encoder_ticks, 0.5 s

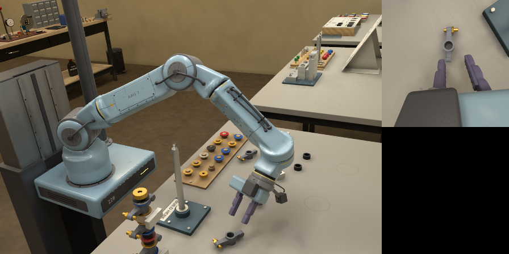R joints -20 59 -24 75 -40 81 101, 637 -38 59, -24 -60 -76, -93 37 0, 34. Torso joints 541. Base. Camera 911 -698 666, -47 77 -43, 87 49 -9
1825,2719,1780,2899,1596,2966,3201,34,541,0,0,2048

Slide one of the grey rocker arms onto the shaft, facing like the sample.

1835,2722,1778,2894,1596,2962,3193,34,541,0,0,2048
